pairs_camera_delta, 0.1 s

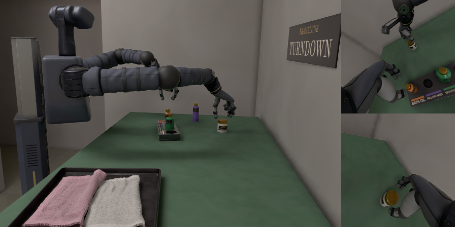R 256 8 1478, -1 98 21, 92 -7 38, 61, tips 15 9 124, 24 85 126, 7 85 125, -10 40 66, -22 39 60. L -14 -81 1534, -1 98 22, -97 4 -22, 36, tips 15 -21 124, 24 -72 126, 6 -72 125, -10 -40 66, -21 -39 60. Base. Camera 404, 1 -98 -21

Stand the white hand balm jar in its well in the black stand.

R: position x=-1 y=+18 z=+4 grip=+1 thumb thumb_x=+0 thumb_y=+0 thumb_z=+0 index index_x=+0 index_y=+0 index_z=+0 middle middle_x=+0 middle_y=+0 middle_z=+0 ring ring_x=+0 ring_y=+0 ring_z=+0 little little_x=+1 little_y=+0 little_z=-1 | L: position x=+0 y=+0 z=+0 grip=+1 thumb thumb_x=+0 thumb_y=+0 thumb_z=+0 index index_x=+0 index_y=+0 index_z=+0 middle middle_x=+0 middle_y=+0 middle_z=+0 ring ring_x=+0 ring_y=+0 ring_z=+0 little little_x=-1 little_y=+0 little_z=+0 | base forward=+0 left=+0 turn_left=+0.0
